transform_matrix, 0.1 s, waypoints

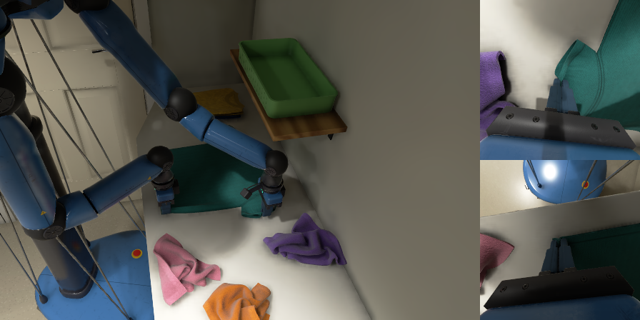R 288 7 814, 0 0 -100, -37 93 0, 6. L 613 39 815, 1 0 -100, -36 93 0, 4. Base. Camera 520 -704 1759, -1 72 -70, 99 8 7
right matrix: -0.929 -0.370 -0.001 0.288 -0.370 0.929 -0.001 0.007 0.001 -0.001 -1.000 0.814; gripper: 0.006
left matrix: -0.931 -0.365 0.006 0.613 -0.365 0.931 0.000 0.039 -0.005 -0.002 -1.000 0.815; gripper: 0.004
base: 0.000 0.000 0.000

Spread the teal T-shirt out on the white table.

right matrix: -0.929 -0.369 0.001 0.287 -0.369 0.929 -0.002 0.009 0.000 -0.003 -1.000 0.811; gripper: 0.008
left matrix: -0.929 -0.371 0.009 0.611 -0.371 0.929 -0.001 0.043 -0.008 -0.005 -1.000 0.810; gripper: 0.000
